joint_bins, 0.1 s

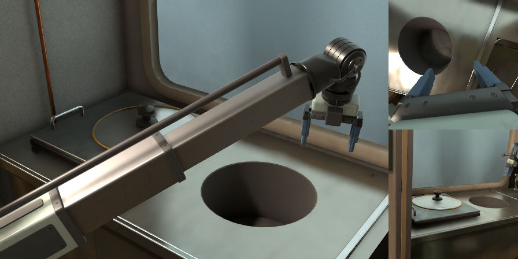R joints -17 110 192 278 11 -105 130, 929 303 170, 2 20 -98, 94 -34 -5, 94. Camera 521 -681 730, 9 88 -46, 99 -11 -1

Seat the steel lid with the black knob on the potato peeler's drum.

128 128 128 128 128 128 128 220
